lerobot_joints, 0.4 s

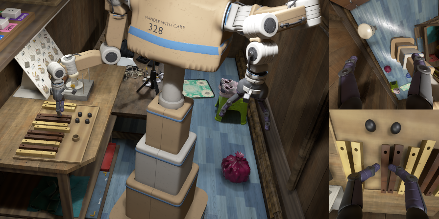R joints -3 4 53 80 -26 -80 -51, 201 -509 53, -1 0 -100, 91 41 -1, 19, tips 0 -18 146, 0 17 147. L joints 129 45 -125 92 -84 26 -140, 400 394 467, 0 0 -100, 0 -100 0, 126, tips 0 75 146, 0 -74 147. Torso joints 734. Base. Camera 1339 476 1113, -77 -29 -57, -40 91 7
{"right_j1.pos": -2.6, "right_j2.pos": 3.9, "right_j3.pos": 52.6, "right_j4.pos": 79.8, "right_j5.pos": -26.3, "right_j6.pos": -80.4, "right_j7.pos": -50.7, "right_grip.pos": 15, "right_thumb_x.pos": 0.0, "right_thumb_y.pos": -18.1, "right_thumb_z.pos": 146.1, "right_index_x.pos": 0.0, "right_index_y.pos": 17.5, "right_index_z.pos": 147.1, "left_j1.pos": 128.9, "left_j2.pos": 45.0, "left_j3.pos": -125.1, "left_j4.pos": 91.9, "left_j5.pos": -83.6, "left_j6.pos": 26.2, "left_j7.pos": -139.9, "left_grip.pos": 100, "left_thumb_x.pos": 0.0, "left_thumb_y.pos": 74.6, "left_thumb_z.pos": 146.0, "left_index_x.pos": 0.0, "left_index_y.pos": -74.0, "left_index_z.pos": 146.6, "t1.pos": 733.6, "forward.pos": 0.0, "left.pos": 0.0, "turn_left.pos": 0.0}

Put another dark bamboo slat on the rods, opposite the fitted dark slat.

{"right_j1.pos": -3.5, "right_j2.pos": 5.7, "right_j3.pos": 51.0, "right_j4.pos": 74.5, "right_j5.pos": -24.9, "right_j6.pos": -75.3, "right_j7.pos": -50.8, "right_grip.pos": 15, "right_thumb_x.pos": 0.0, "right_thumb_y.pos": -18.1, "right_thumb_z.pos": 146.2, "right_index_x.pos": 0.0, "right_index_y.pos": 17.8, "right_index_z.pos": 147.7, "left_j1.pos": 128.9, "left_j2.pos": 44.9, "left_j3.pos": -125.1, "left_j4.pos": 91.9, "left_j5.pos": -83.6, "left_j6.pos": 26.2, "left_j7.pos": -139.9, "left_grip.pos": 100, "left_thumb_x.pos": 0.0, "left_thumb_y.pos": 74.6, "left_thumb_z.pos": 146.0, "left_index_x.pos": 0.0, "left_index_y.pos": -74.0, "left_index_z.pos": 146.6, "t1.pos": 733.6, "forward.pos": -0.1, "left.pos": 0.0, "turn_left.pos": 0.0}
